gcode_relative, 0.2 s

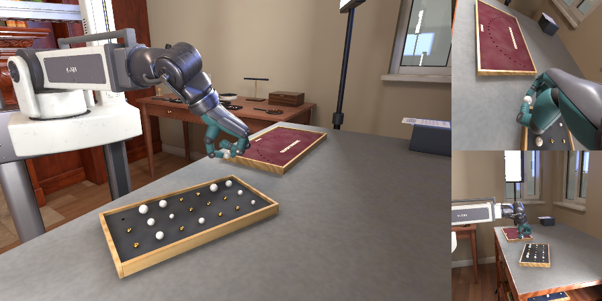R 526 278 50, -9 -6 -99, 39 92 -9, 0, tips 18 32 104, 18 61 105, 7 33 77, -8 29 69, -17 31 61. Camera 998 -50 282, -77 53 -34, 57 82 -2

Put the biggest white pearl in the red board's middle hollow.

G91 G1 X-15.7 Y40.5 Z-0.3 A0.2 B-0.4 C2.5 S0.0
